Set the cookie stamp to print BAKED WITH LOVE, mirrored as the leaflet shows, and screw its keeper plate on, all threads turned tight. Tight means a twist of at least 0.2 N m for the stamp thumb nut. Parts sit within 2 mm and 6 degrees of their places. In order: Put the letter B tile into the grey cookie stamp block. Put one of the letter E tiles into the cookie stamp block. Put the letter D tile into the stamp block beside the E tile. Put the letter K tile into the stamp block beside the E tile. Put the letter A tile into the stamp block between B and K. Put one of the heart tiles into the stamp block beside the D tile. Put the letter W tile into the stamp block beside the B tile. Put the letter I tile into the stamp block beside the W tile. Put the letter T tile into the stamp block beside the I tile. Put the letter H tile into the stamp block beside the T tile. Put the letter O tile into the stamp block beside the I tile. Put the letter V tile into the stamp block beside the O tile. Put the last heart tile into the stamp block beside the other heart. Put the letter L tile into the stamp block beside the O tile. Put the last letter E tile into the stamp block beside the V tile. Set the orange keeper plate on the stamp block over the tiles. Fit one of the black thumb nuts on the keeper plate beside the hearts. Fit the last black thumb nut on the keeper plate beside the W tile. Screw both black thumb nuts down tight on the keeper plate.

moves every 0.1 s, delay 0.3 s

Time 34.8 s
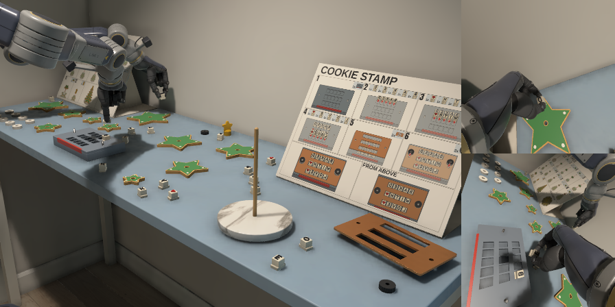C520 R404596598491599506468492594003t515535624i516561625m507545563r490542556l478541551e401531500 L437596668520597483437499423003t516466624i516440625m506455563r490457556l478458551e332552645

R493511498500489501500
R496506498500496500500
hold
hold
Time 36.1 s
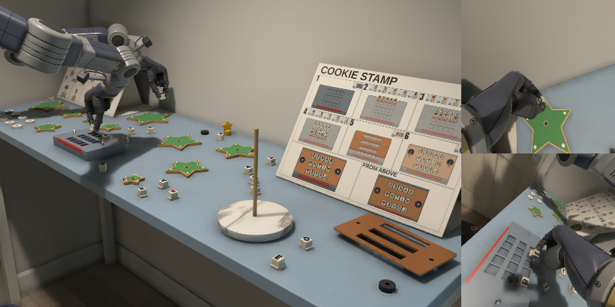C520 R398603598487599504433489574003t515535624i516561625m507545563r490542556l478541551e398535510 L437596668520597483437499423003t516466624i516440625m506455563r490457556l478458551e332553645

R502501499500500499500
R500500499500500495500
R497501499499500490500
R497503499498500491500
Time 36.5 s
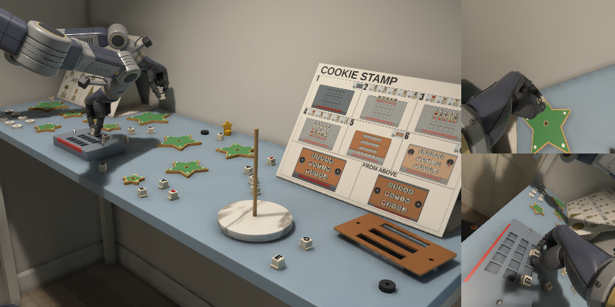C520 R398605598487599504433489574003t515535624i516561625m507545563r490542556l478541551e398535511 L437596668520597483437499423003t516466624i516440625m506455563r490457556l478458551e332553645

R497503499499500494500
R498502499
hold
hold
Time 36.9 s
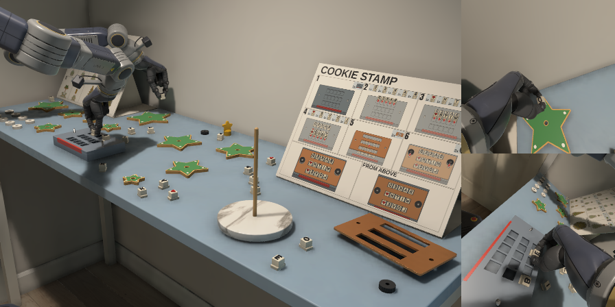C520 R398606598498600502432498573003t515536624i515561625m507545563r490542556l478541551e399534509 L437596668520597483437499423003t516466624i516440625m506455563r490457556l478458551e332553645

hold
Rt500508498i501492498 L499486499
R498500500t501500500i500499500 L499472498
R498499500t500499500i500501500e501497503 L497458495
